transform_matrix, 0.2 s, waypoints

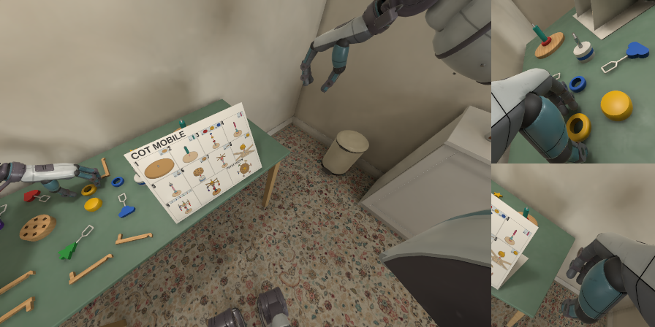R 617 -408 362, 0 0 -100, 92 39 0, 38, tips 21 29 153, 34 87 154, 9 87 154. L 731 488 31, 1 0 -100, -34 94 0, 63, tips 21 -16 153, 34 -100 155, 9 -99 154. Base. Head -20 54. Camera 214 -25 629, 55 -20 -81, -34 -94 0
right matrix: -0.385 0.923 0.001 0.617 0.923 0.385 0.004 -0.408 0.003 0.002 -1.000 0.362; gripper: 0.038; thumb: 0.021 0.029 0.153; index: 0.034 0.087 0.154; middle: 0.009 0.087 0.154
left matrix: -0.940 -0.342 0.011 0.731 -0.342 0.940 0.004 0.488 -0.012 0.000 -1.000 0.031; gripper: 0.063; thumb: 0.021 -0.016 0.153; index: 0.034 -0.100 0.155; middle: 0.009 -0.099 0.154
base: 0.000 0.000 0.000
head: -0.347 0.944

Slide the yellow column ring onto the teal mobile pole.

right matrix: -0.385 0.923 0.000 0.617 0.923 0.385 0.004 -0.408 0.003 0.002 -1.000 0.362
left matrix: -0.939 -0.343 0.011 0.731 -0.343 0.939 0.004 0.487 -0.012 0.000 -1.000 0.022; middle: 0.010 -0.099 0.154
